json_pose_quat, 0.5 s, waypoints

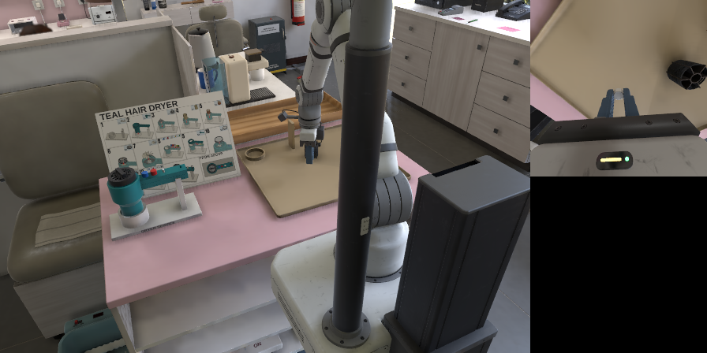R 530 -95 84, -1 0 -100, 81 -58 -1, 17. Base. Camera -456 427 771, 78 -28 -56, -38 -92 -6
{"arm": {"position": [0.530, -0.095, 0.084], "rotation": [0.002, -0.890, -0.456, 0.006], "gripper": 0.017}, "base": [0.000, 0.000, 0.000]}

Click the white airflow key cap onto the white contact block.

{"arm": {"position": [0.547, 0.101, 0.140], "rotation": [0.000, -0.822, -0.569, 0.005], "gripper": 0.000}}
